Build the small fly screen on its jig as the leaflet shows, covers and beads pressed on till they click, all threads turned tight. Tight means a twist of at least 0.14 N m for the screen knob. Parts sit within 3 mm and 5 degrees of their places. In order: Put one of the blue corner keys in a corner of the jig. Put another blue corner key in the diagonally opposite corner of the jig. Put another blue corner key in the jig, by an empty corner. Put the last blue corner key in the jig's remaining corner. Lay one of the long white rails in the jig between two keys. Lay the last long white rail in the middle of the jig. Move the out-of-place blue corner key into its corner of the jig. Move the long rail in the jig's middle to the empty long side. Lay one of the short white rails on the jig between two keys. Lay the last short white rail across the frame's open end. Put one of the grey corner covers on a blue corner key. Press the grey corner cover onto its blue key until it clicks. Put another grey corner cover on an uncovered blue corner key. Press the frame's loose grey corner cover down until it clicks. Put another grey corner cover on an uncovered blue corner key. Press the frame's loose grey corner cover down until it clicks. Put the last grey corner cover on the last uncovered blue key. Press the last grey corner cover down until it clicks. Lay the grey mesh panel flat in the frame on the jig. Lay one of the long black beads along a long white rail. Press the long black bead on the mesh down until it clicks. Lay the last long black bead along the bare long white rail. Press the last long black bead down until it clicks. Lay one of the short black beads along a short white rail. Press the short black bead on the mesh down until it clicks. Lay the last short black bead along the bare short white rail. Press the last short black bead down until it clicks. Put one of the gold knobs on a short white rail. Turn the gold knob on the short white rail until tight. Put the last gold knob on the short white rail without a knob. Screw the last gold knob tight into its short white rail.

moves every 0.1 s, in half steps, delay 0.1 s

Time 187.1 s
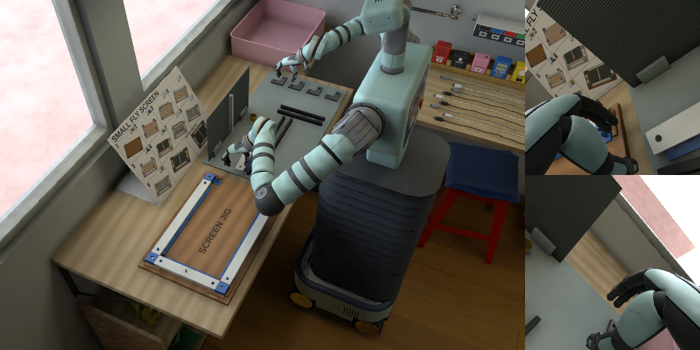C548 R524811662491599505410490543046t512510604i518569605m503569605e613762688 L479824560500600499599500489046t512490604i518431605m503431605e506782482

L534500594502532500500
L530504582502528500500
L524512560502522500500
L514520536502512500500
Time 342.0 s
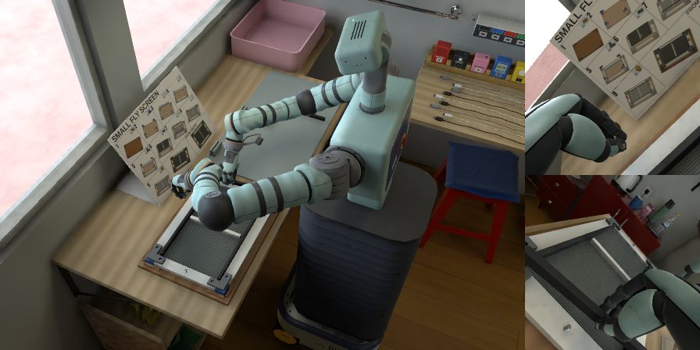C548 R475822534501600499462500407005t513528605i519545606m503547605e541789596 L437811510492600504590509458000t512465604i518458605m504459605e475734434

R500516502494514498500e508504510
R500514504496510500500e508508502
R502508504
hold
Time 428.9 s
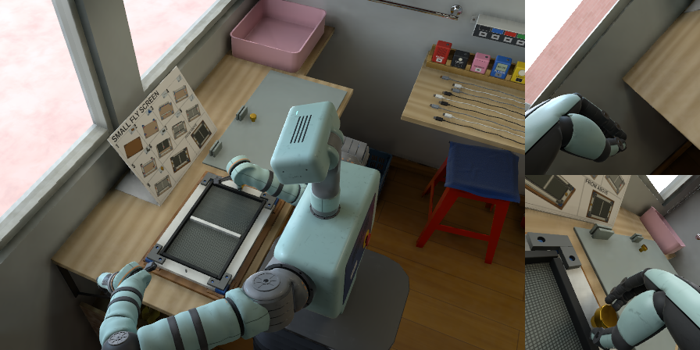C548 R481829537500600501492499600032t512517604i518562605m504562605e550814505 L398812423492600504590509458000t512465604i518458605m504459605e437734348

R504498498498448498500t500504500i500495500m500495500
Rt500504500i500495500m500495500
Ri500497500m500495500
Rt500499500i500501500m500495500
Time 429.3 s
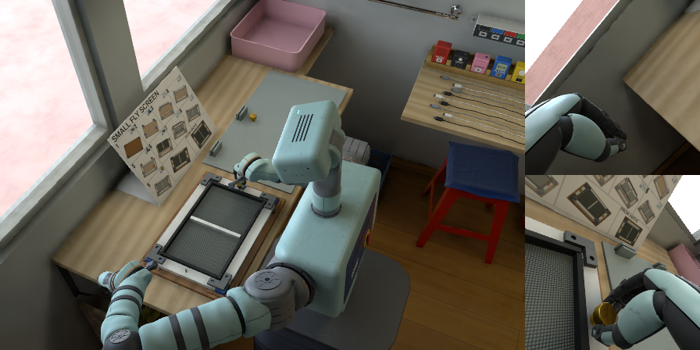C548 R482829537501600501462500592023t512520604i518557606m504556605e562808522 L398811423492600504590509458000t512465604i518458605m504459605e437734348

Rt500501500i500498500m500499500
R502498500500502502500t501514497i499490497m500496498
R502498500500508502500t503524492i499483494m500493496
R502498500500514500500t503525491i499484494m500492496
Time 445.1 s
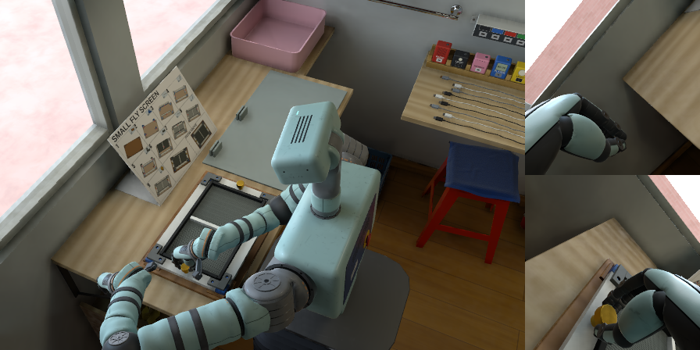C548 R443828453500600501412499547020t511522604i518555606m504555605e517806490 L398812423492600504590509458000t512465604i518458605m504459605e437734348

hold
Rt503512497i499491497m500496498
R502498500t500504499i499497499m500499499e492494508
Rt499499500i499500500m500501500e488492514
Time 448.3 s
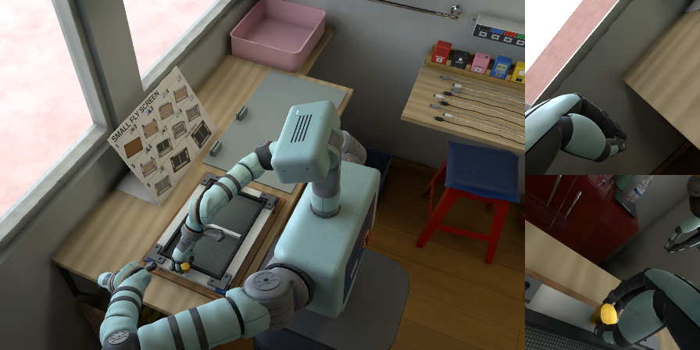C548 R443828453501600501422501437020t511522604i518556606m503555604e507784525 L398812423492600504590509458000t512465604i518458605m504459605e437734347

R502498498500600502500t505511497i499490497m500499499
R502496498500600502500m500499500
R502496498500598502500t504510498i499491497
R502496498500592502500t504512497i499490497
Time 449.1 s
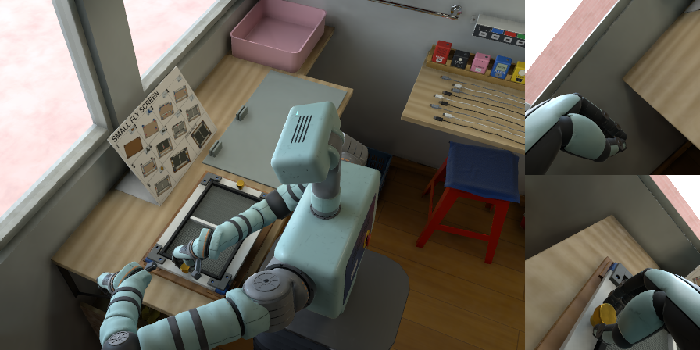C548 R443828453500600500413500548021t512522604i518556606m503555605e514804494 L398812423492600504590509458000t512465604i518458605m504459605e437734348

Rt503509498i500493498
Rt501503500i500498500
R502496500500498502500t500499500i500501500m500501500
Rt500499500i500501500m500502500
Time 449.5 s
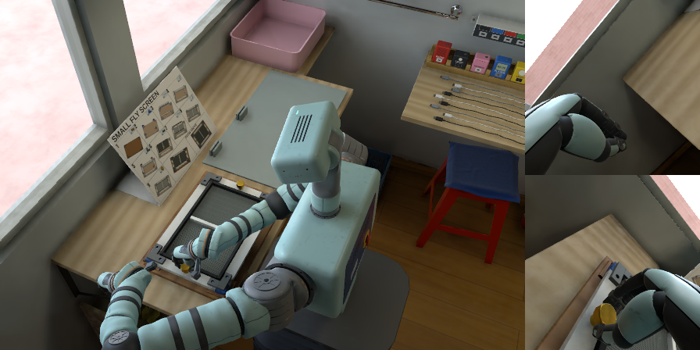C548 R443828453500600500413500549022t512521605i518557606m503555605e514803493 L398812423492600504590509458000t512465604i518458605m504459605e437734348

R504498500500492500500t500498500i500502500m500502500
R504498500500458500500t500498500i500502500m500503500
R504496500500422500500t501495500i500506500m500505500e478458606
R504496502500406500500t501497500m500506500
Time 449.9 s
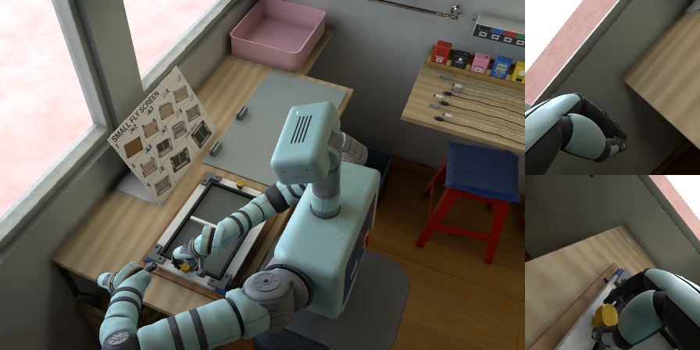C548 R443828453500600500404500528027t511519605i518559606m503558605e513802499 L398812423492600504590509458000t512465604i518458605m504459605e437734348

R502498504498402498500i500503499
R502496502498402500500
R502496502498402500500
R502496502498402500500
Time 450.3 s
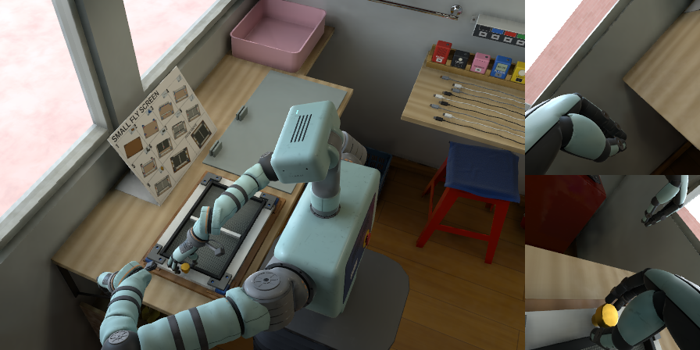C548 R443828453500600501410500456034t512516604i518563605m503563605e509789521 L398812423492600504590509458000t512465604i518458605m504459605e437734348

R502494502498402500500
R500494502500402500500e466454500
R500496504500402500500t500504500i500498500m500498500
R502496502498402498500t500506500i500496500m500496500
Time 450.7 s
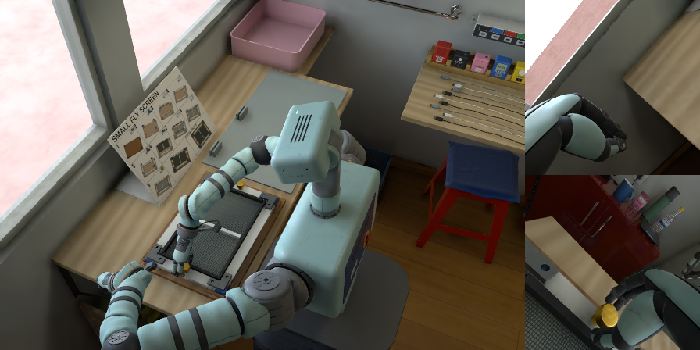C548 R443828453499600501463501407034t512516604i518563605m503563605e502777526 L398812423492600504590509458000t512465604i518458605m504459605e437734347

R502496500498402498500m500496500
R502494498498402500500t500505500i500496500m500496500
R502494498500410500500i500496500m500496500
R502496500500444500500t500499500i500496500m500496500
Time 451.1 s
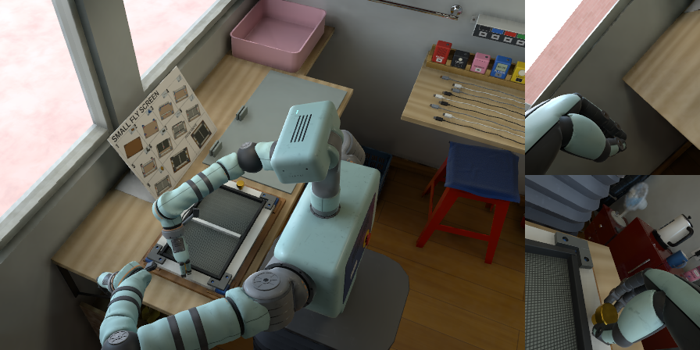C548 R443828453500600500535500406024t513522605i518559605m503559605e493773515 L398812423492600504590509458000t512465604i518458605m504459605e437734347

R504496500500488500500t500504499i500499500m501500500
R504498502502540500500t501510498i500496499m501500500
R504498502502578500500t501516495i499493498m500498499
R504496502500594502500t502515496
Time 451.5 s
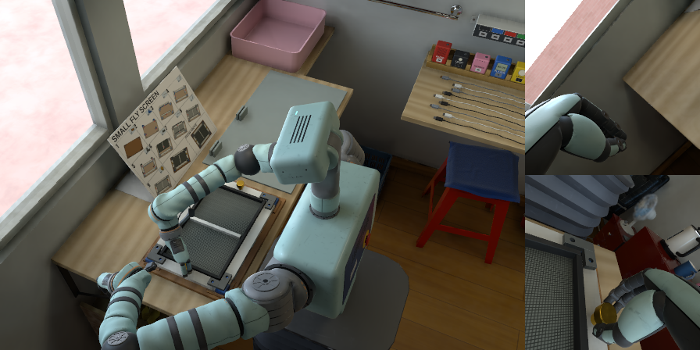C548 R443828453500600500538500407023t512522605i518558605m504557605e492772512 L398812423492600504590509458000t512465604i518458605m504459605e437734348

R504498500498598502500t503515496i499491498m500495499
R504498498498598500500i500490497e538510550
R504498498498598500500
R504498498498598500500e530528514
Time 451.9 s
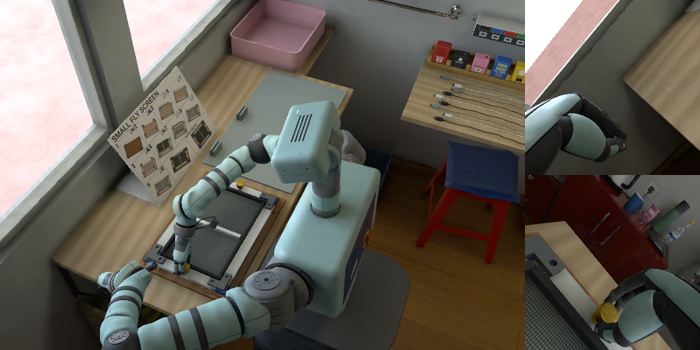C548 R443828453500600501458501409020t511524604i518558605m503557605e500775526 L398812423492600504590509458000t512465604i518458605m504459605e437734347

R504498498500596502500
R502496498500598502500 Lt500497499
R502496498500600502500
R502498498500598502500
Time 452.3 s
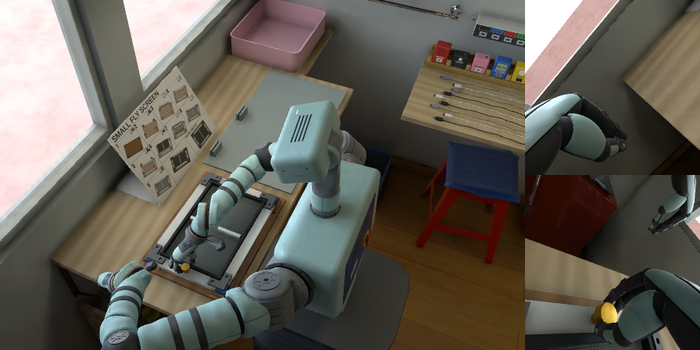C548 R443828453500600500412500453020t511524604i519557605m503556605e506783525 L398812423492600504590509458000t512465604i518458605m504459605e437734347

R500498498500598502500
R500496498500600500500
R502496498502592500500t505515496i499491498m500496498
R502496500502556500500
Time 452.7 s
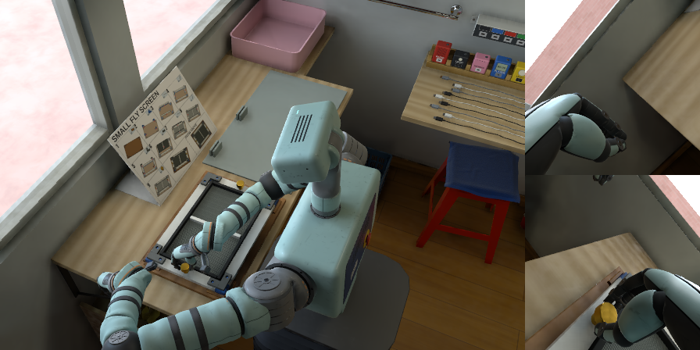C548 R443828453500600499406501533020t511524604i519557605m503556605e509797507 L398812423492600504590509458000t512465604i518458605m504459605e437734348

R504496500502520500500
hold
hold
Rt503511497i499492498m500497499
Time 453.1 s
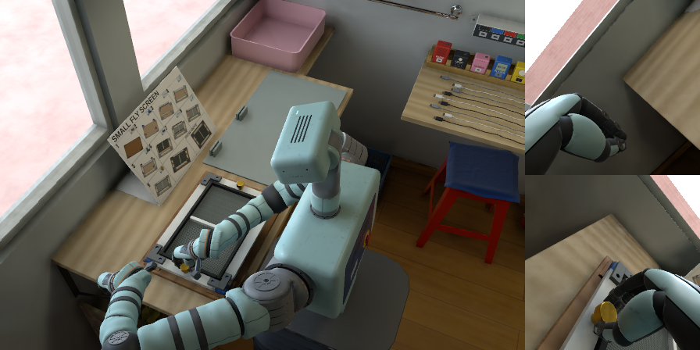C548 R443828453500600499413500549020t512524604i518558605m503556605e511801498 L398812423492600504590509458000t512465604i518458605m504459605e437734348

R502496498t501504500i500497500m500499500
R500496500t500499500i500501500m500501500
R500496500500492500500t500499500i500501500m500501500
R500498500500458500500t500499500i500502500m500502500
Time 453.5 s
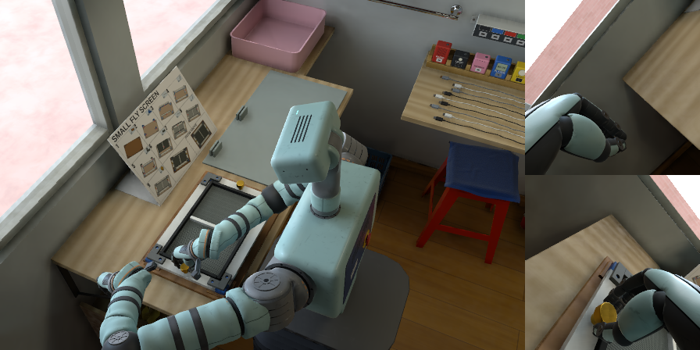C548 R443828453500600500412500548023t512522605i518559605m503557605e511801497 L398812423492600504590509458000t512465604i518458605m504459605e437734348

R500498502500422500500t500498500i500503500m500503500
R502498504500404500500t501494500i500505500m500505500e478436610
R504498504500402500500t501494499i500503500
R504496504498402500500t501495499i500501500
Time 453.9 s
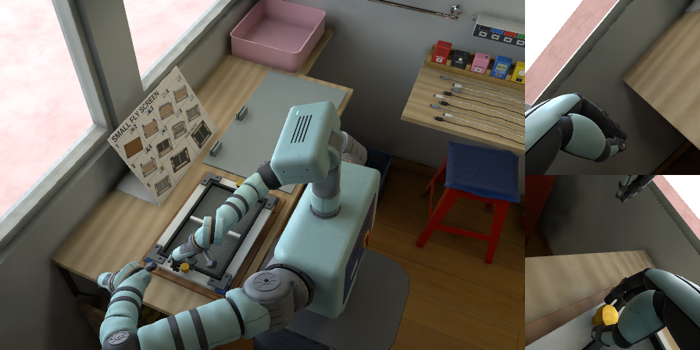C548 R442828453500600501400500492031t512518605i518563605m503561605e508792514 L398812423492600504590509458000t512465604i518458605m504459605e437734348

R504496502498402500500t500498500
R502494502498400500500
R500496502500402498500t500501500i499500500
R500496504500404498500
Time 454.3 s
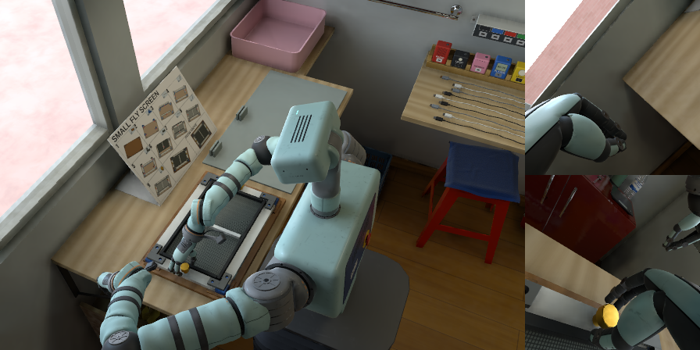C548 R443828453500600501432501426035t513515605i518563605m503563605e504778527 L398811423492600504590509458000t512465604i518458605m504459605e437734347

R500494502498402500500t500503500i500497500m501498500e470482474
R500494500498402500500t500505500i500495500m501495500
R502496500498402498500i500495500
R502496500498402498500t500504500i500495500m500495500
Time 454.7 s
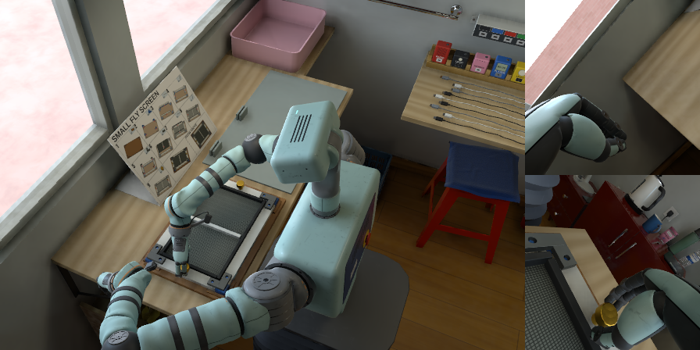C548 R443828453500600501490501401031t513518604i518561605m504561605e497772523 L398812423492600504590509458000t512465604i518458605m504459605e437734347

R502496500498408500500t500504500i500496500m500496500
R502494500500444502500t500501500i500498500m499500500
R504496500502488500500t500506498i500495498m500500499
R504498502502538500500t501511497i500492498m500498499
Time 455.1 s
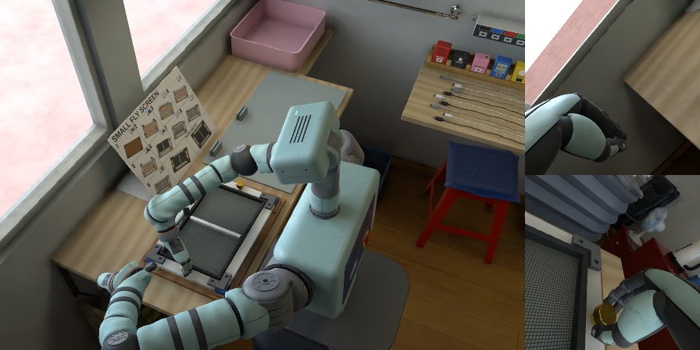C548 R442828453500600500549500413024t513520605i518558606m504557605e489770509 L398812423492600504590509458000t512465604i518458605m504459605e437734347

R504498502500580500500t501512497
R504496502500596502500t502513497i499491498m500497499
R504496502500598502500t503514497i499490497m500497499
R504498500498598500500t503513497
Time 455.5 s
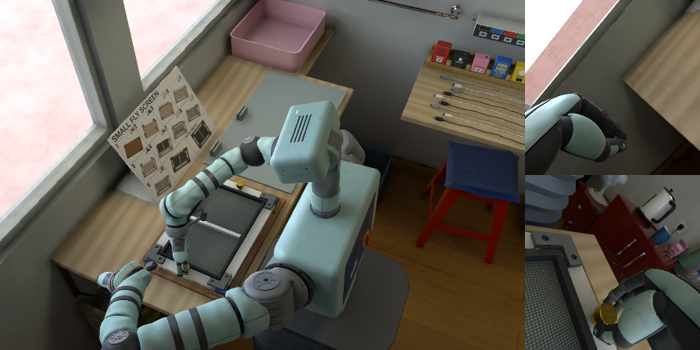C548 R442828454500600501494501400021t512522604i518557605m503556604e495772520 L398811423492600504590509458000t512465604i518458605m504459605e437734348

R504498498498598500500i499489497
R504498498500598502500
R504496498498598502500e526544496
R502496498498598502500
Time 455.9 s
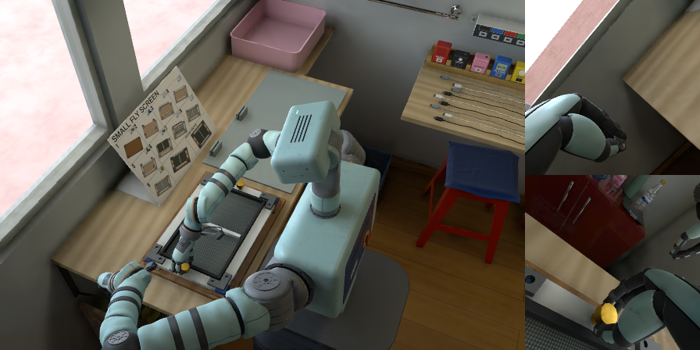C548 R443828453501600501435501424021t512522604i518557605m503556604e501772528 L398812423492600504590509458000t512465604i518458605m504459605e437734347

R500498500500600502500
R500498500500600502500
R500496498500600502500
R502496498502598502500
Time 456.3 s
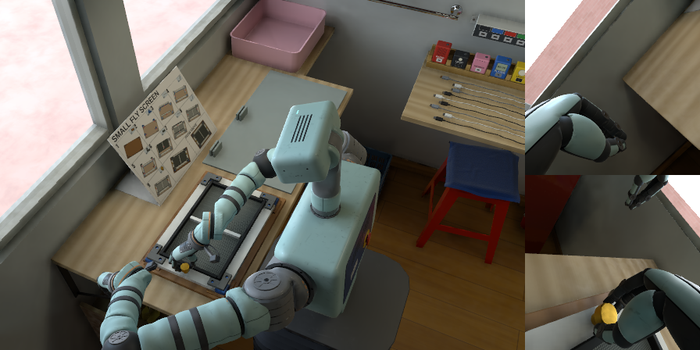C548 R443828453501600500401501488021t512522604i518557605m503556604e505785520 L398812423492600504590509458000t512465604i518458605m504459605e437734347

R502496500502592502500
R502496500502558502500t504514496i499490497
hold
hold
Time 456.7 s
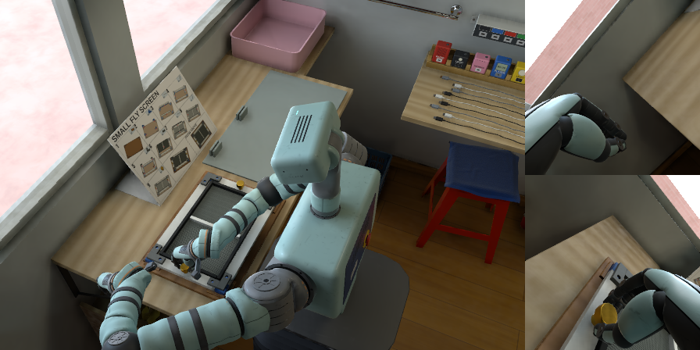C548 R442828453500600500412500548021t512522604i518556605m503556604e508797502 L398812423492600504590509458000t512465604i518458605m504459605e437734348

Rt505511497i499492498
Rt504509498i499493498m500499500
hold
hold
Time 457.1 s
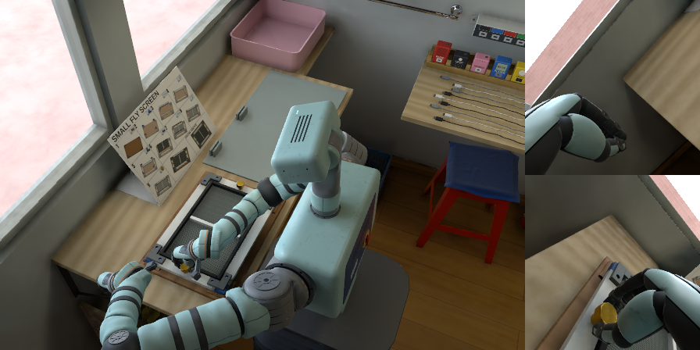C548 R442828453500600500412500548022t513522604i517557605m503556605e508797501 L398812423492600504590509458000t512465604i518458605m504459605e437734348

R502496502
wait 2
Rt501507499i500495499
Rt500502500i500498500
Rt500499500i500501500m500501500
R502498500500492500500t500499500i500501500m500502500
R502498500500462500500t500498500i500502500m500503500
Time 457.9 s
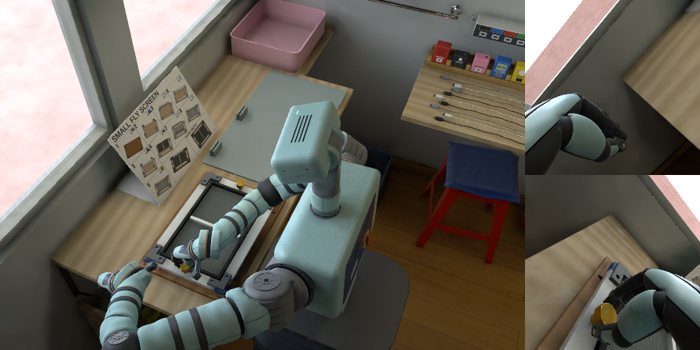C548 R442828453500600500412500548023t513521605i518557606m503556605e508797501 L398812423492600504590509458000t512465604i518458605m504459605e437734348

R504496502498432500500t500498500i500503500m500503500
R504496504498418500500t500496500i500504500m500504500e484440592
R504496504500414500500
R502496502500414500500m500503501
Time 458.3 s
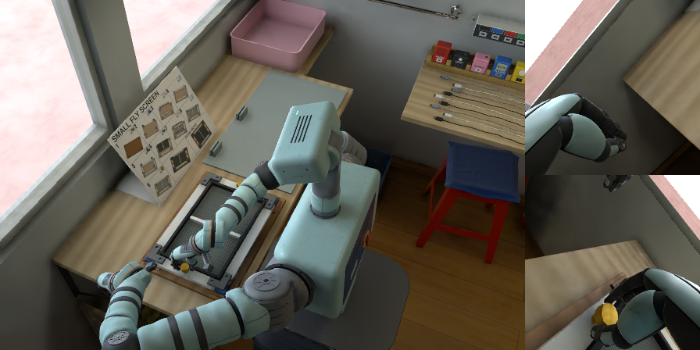C548 R443828453500600500400500507029t513518605i518561606m503560605e505789515 L398812423492600504590509458000t512465604i518458605m504459605e437734348

R502496500498414500500
R504498500498414498500m500501500
R504498502500414498500 Lt501497499
R500496504498414500500
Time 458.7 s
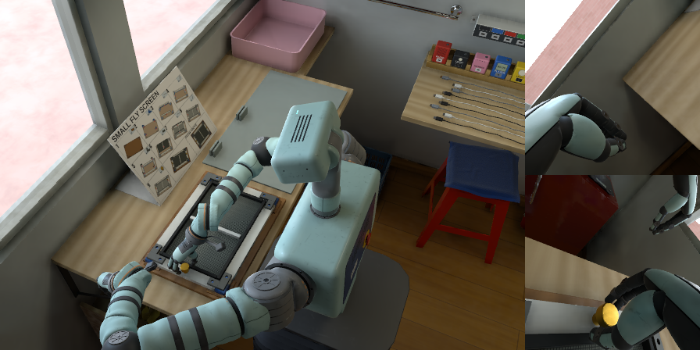C548 R443829453500600501417500445033t513516605i518562606m503563605e503777527 L398812423492600504590509458000t512465604i518458605m504459605e437734347

R498494504498416500500
R500494502498416500500e476486480
R502496500498414500500t500504500i500496500m500498500
R502496500498414500500t500506500i500494500m500495500
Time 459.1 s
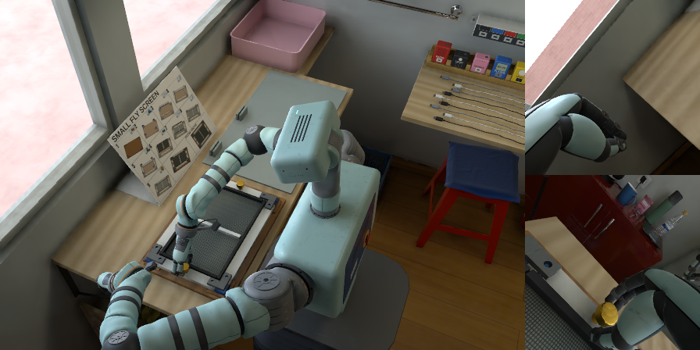C548 R443828454500600501466501406034t513516605i518562606m503563605e498768527 L398812423492600504590509458000t512465604i518458605m504459605e437734347

R502494500500414500500i500494500
R502496500500414500500t499505500i500496500m500495501
R502496500500422500500t500501499i500497499m500501500
R504496500500452500500t500506498i500493498m500500499
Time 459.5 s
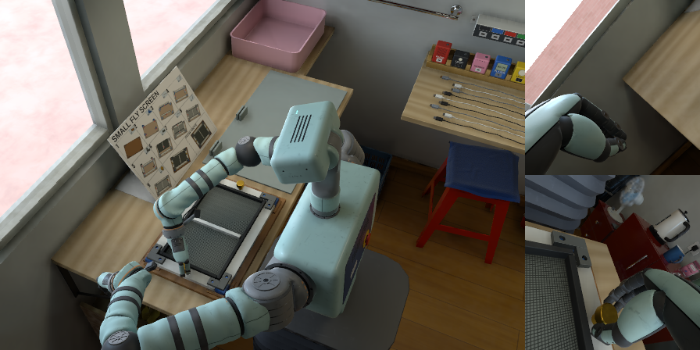C548 R443828454500600500523500403024t513521605i518558606m503558605e491769515 L398812423492600504590509458000t512465604i518458605m504459605e437734347

R504498502502490500500t501512496i500490497m500498498
R504498502502534500500t500510497i500493498m500498499
R504496502500568500500t500505499i500496499m501500500
R504496502500582502500t501506499i499495499
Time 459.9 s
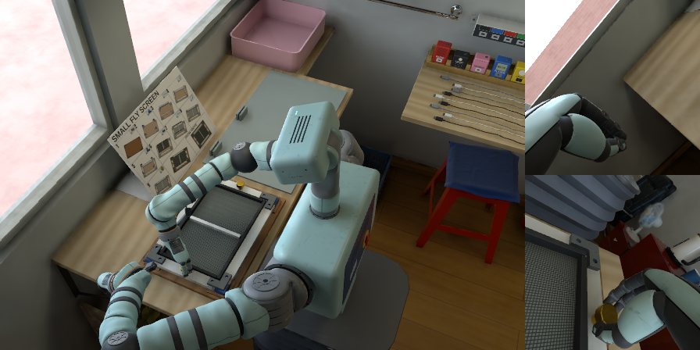C548 R442828453500600500540500408021t513523604i518556605m503557604e490769513 L398812423492600504590509458000t512465604i518458605m504459605e437734348

R504498502500586502500t502508499i499494499m500499500e530492560
R502498500500586500500t502509498i499492498m500498500
R502498500500586500500t502510497i499491497m500497499
R502498500498586500500t502511497i499490497m500497499e516494528
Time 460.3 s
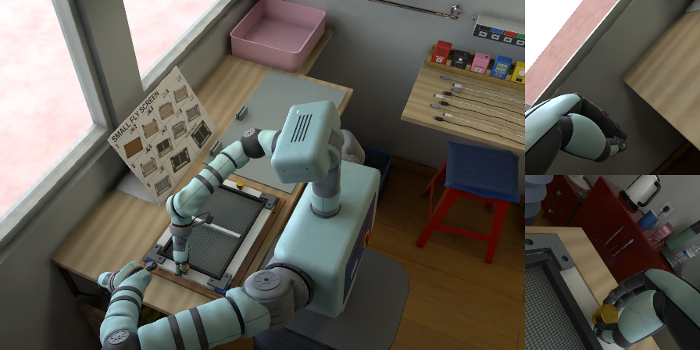C548 R443828454500600501477501403021t512523604i518557605m503558605e496767526 L398811423492600504590509458000t512465604i518458605m504459605e437734347

R504498500498584500500t502512497i499490497m500497499
R504498500500584500500
R502498500500586502500t503512497
R500498500500588502500
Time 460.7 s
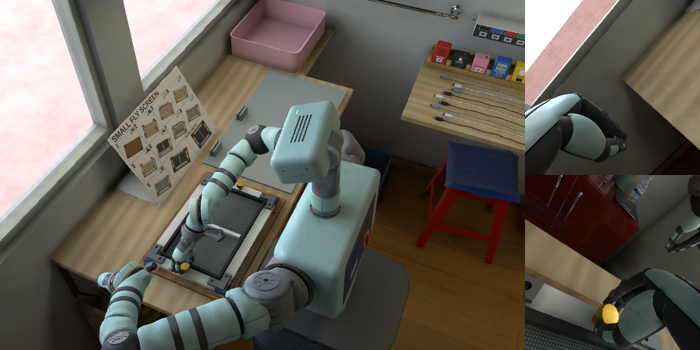C548 R443828453501600501423501436021t512523604i518556605m503557604e500770529 L398812423492600504590509458000t512465604i518458605m504459605e437734347

R500498500500588502500
R502498500500586502500
R502498502500586500500
R502498502502586500500
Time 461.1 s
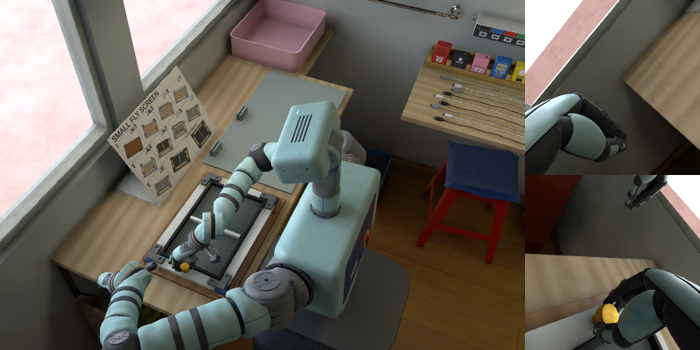C548 R443828453500600499400500496021t513523604i518556605m503557604e502782521 L398812423492600504590509458000t512465604i518458605m504459605e437734348

R502498500502580500500
R502498500502550500500
hold
hold
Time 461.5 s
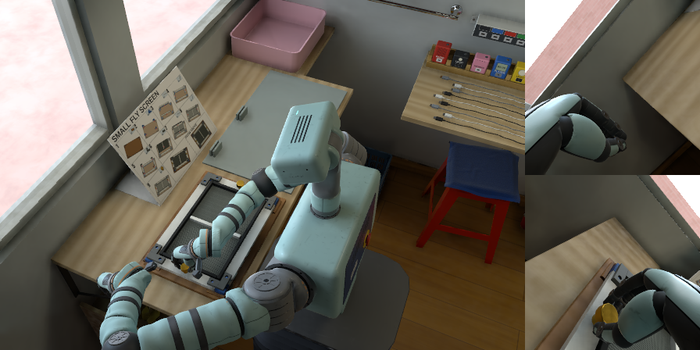C548 R442828453500600499411500545021t513523604i518556605m503557604e504792506 L398812423492600504590509458000t512465604i518458605m504459605e437734348

hold
Rt503513496
hold
R504498502
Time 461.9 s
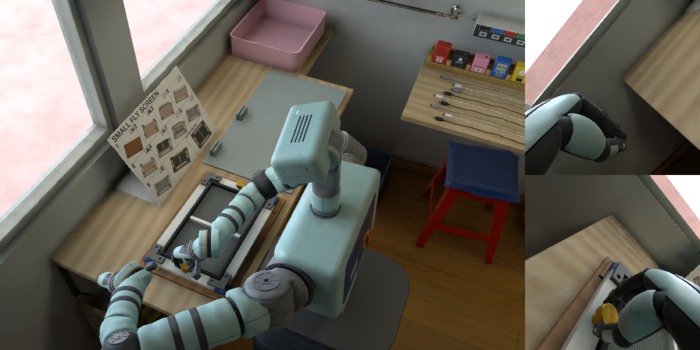C548 R442828453500600500412500548021t513523604i518556605m503557604e504792505 L398812423492600504590509458000t512465604i518458605m504459605e437734348

R504498504500502500500
hold
R502498502
hold
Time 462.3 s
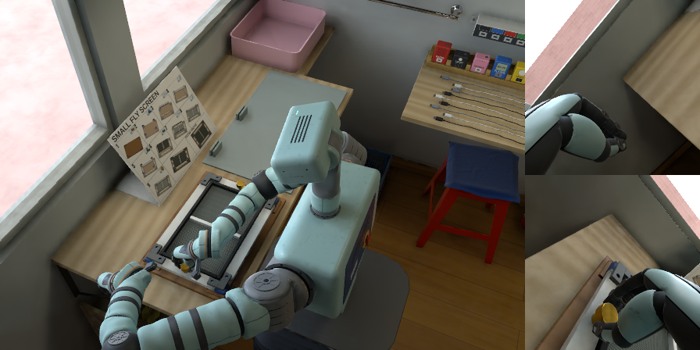C548 R443828453500600500413500549021t514523604i518556605m503557604e504793505 L398812423492600504590509458000t512465604i518458605m504459605e437734348

Rt502509498i499493498
Rt501503500i500498500m500499500
R502498502500498500500t500499500i500501500m500501500 Lt500497499
Rt500499500i500501500m500502500
R504498502500494500500t500499500i500502500m500503500
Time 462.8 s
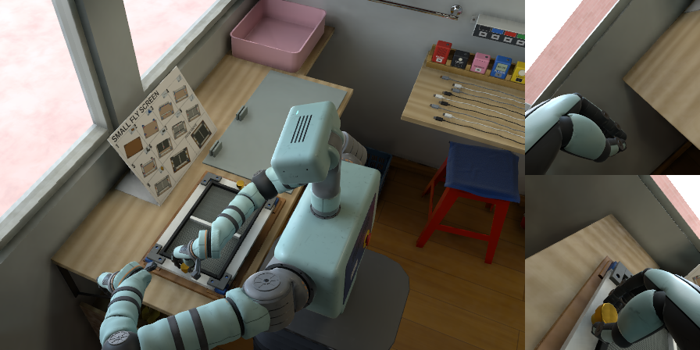C548 R442828453500600500412500548022t514522604i518557605m503557604e504793505 L398812423492600504590509458000t512465604i518458605m504459605e437734348

R504498502500468500500t500498500i500502500m500503500
R502496502500440500500t500497500i500504500m500503500
R502496502500426500500e490446576
R502496502498424500500t500497500
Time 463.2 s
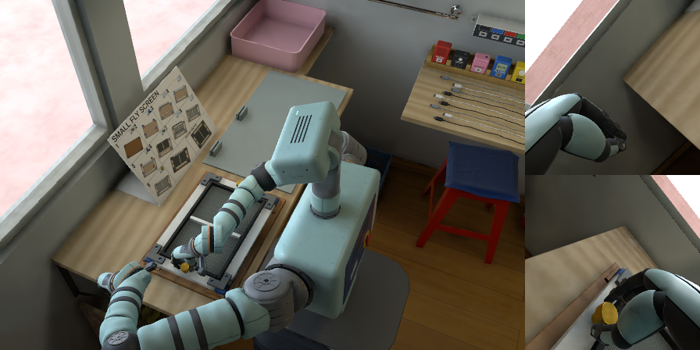C548 R443829454500600500404500526028t514520604i518560605m503560604e503788512 L398812423492600504590509458000t512465604i518458605m504459605e437734348

R502496502498424500500t499498500m500501501
R504494500498422500500t499498500m500501501
R502494500498422500500e490444542
R502496502498424500500m500501500
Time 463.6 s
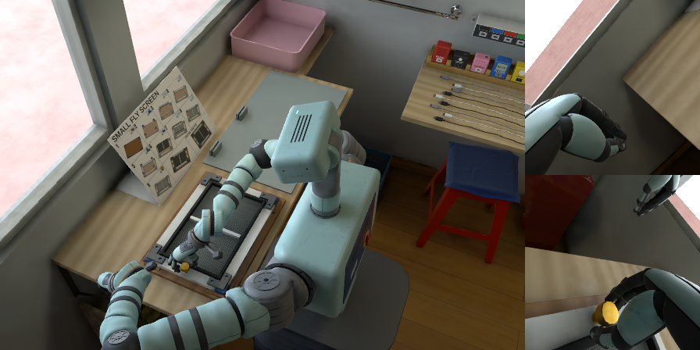C548 R443829454500600500405500469032t513517604i518562605m503562605e502778525 L398812423492600504590509458000t512465604i518458605m504459605e437734347

R502496502498424500500
R502496502500424500500
R500494502500424500500
R500494502498424500500
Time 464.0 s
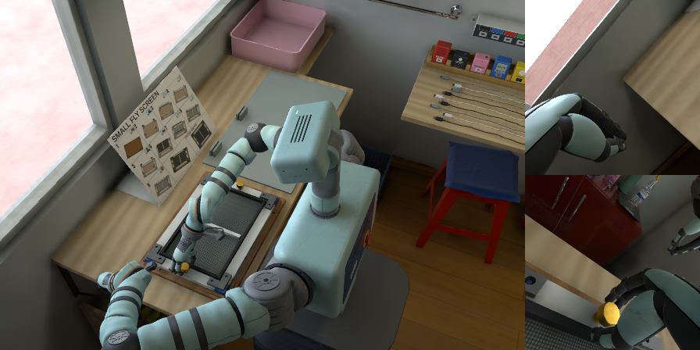C548 R443829454500600501437501422033t513516604i518562605m503563605e498765530 L398812423492600504590509458000t512465604i518458605m504459605e437734347

R500496500498424500500
R500496500498424500500t500502500i500497500m500497500
R502496500498424500500t500505500i500495500m500495500
R504496500500424500500m500495500
